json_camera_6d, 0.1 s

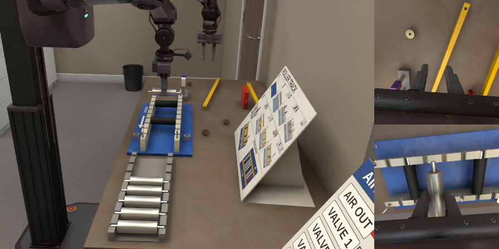R -87 -125 1381, -4 91 41, -1 41 -91, 27. L 100 -316 1728, -3 91 41, 100 3 0, 32. Base. Camera 573, 3 -91 -42
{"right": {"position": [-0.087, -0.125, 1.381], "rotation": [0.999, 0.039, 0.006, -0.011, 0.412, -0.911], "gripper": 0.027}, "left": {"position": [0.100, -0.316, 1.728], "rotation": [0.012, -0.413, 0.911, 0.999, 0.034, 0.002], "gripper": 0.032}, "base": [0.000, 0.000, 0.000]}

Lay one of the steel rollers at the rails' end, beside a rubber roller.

{"right": {"position": [-0.084, -0.147, 1.429], "rotation": [0.999, 0.036, 0.005, -0.011, 0.418, -0.909], "gripper": 0.000}, "left": {"position": [0.100, -0.316, 1.728], "rotation": [0.012, -0.414, 0.910, 0.999, 0.034, 0.002], "gripper": 0.032}, "base": [0.000, 0.000, 0.000]}
